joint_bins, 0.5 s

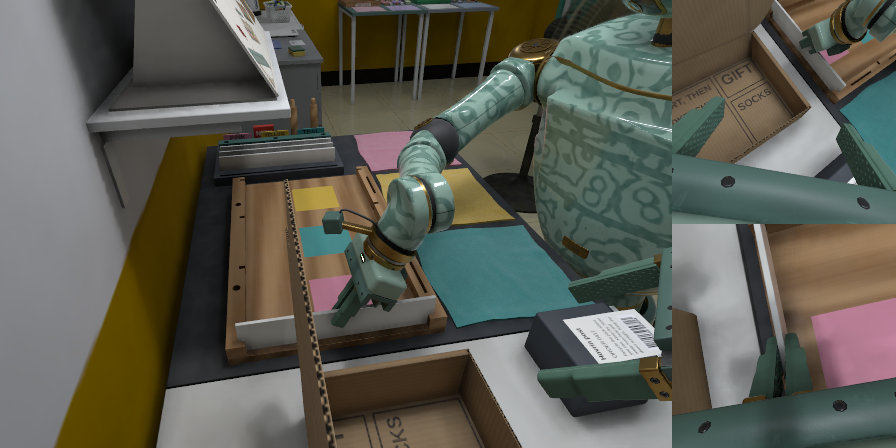R joints 87 -7 -64 55 65 -109 102, 699 14 58, 48 -13 -87, -26 -97 0, 5. L joints 73 40 -11 94 130 -130 21, 601 274 243, 35 -61 -71, -87 -50 1, 110. Torso joints 188. Base. Camera 885 407 522, -35 -75 -57, -91 42 -1

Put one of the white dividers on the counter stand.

128 128 129 129 129 127 128 1 128 128 128 128 128 128 128 255 128 128 128 128
